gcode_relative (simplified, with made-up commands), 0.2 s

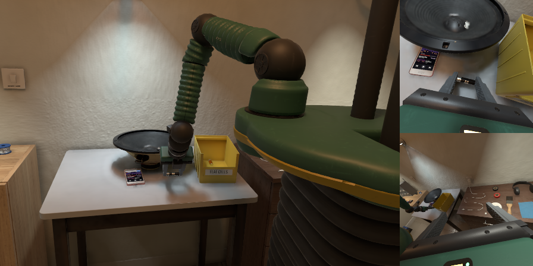R 348 -394 453, 66 53 -53, 53 -83 -16, 110. L 482 404 38, 62 6 -78, 10 -100 -1, 49. Base. Camera -613 453 513, 95 -12 -28, -11 -99 5

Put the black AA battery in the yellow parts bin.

T2 G91 G1 X5.9 Y-10.5 Z34.9 A0.0 B0.1 C-0.4 S39.2
